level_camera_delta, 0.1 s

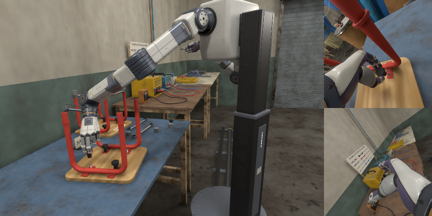R 175 -59 1630, -90 25 35, 34 -11 94, 96, tips 15 -12 123, 21 106 124, 4 106 125, -13 107 122, -28 104 102. L -333 372 781, 0 100 0, -22 0 98, 24, tips 15 -25 125, 24 -65 126, 6 -64 125, -10 -43 56, -22 -42 51. Base. Camera 1201, -1 25 97, 100 4 0

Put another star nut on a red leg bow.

R501500500 L499506498499498500485t501485496i499510497m500505499r500500500l501500500 B500500500
